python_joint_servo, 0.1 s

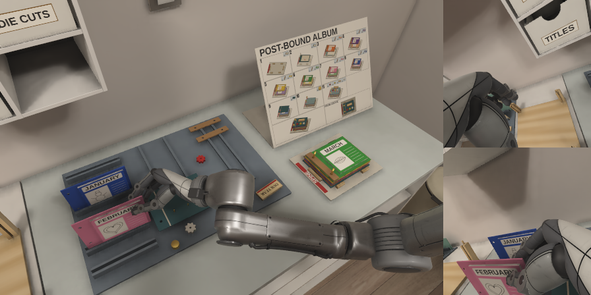R joints 8 12 -29 103 -5 -36 84, 643 -56 888, 40 75 -53, 91 -41 11, 0, tips 17 43 134, 24 60 135, 6 59 135, -11 57 132. L joints 64 64 -48 117 58 -85 63, 673 252 1166, 0 0 -100, -100 0 0, 104, tips 9 10 133, 25 -112 135, 7 -113 135, -11 -113 131. Torso joints 787. Base. Camera 280 118 1473, 40 -54 -74, -81 -59 0
right.servo_j([0.135, 0.203, -0.513, 1.798, -0.085, -0.627, 1.473])
right.gripper.move(0.000)
right.move_thumb(0.017, 0.043, 0.134)
right.move_index(0.024, 0.060, 0.135)
right.move_middle(0.006, 0.059, 0.135)
right.move_ring(-0.011, 0.057, 0.132)
left.servo_j([1.122, 1.117, -0.839, 2.047, 1.021, -1.492, 1.099])
left.gripper.move(0.104)
left.move_thumb(0.009, 0.010, 0.133)
left.move_index(0.025, -0.112, 0.135)
left.move_middle(0.007, -0.113, 0.135)
left.move_ring(-0.011, -0.113, 0.131)
torso.move(0.787)
base.move(0.000, 0.000, 0.000)

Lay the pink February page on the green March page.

right.servo_j([0.137, 0.240, -0.513, 1.863, -0.057, -0.676, 1.482])
right.move_thumb(0.021, 0.082, 0.112)
right.move_index(0.021, 0.036, 0.124)
right.move_middle(0.006, 0.047, 0.129)
right.move_ring(-0.011, 0.049, 0.129)
left.servo_j([1.122, 1.116, -0.839, 2.047, 1.020, -1.491, 1.100])
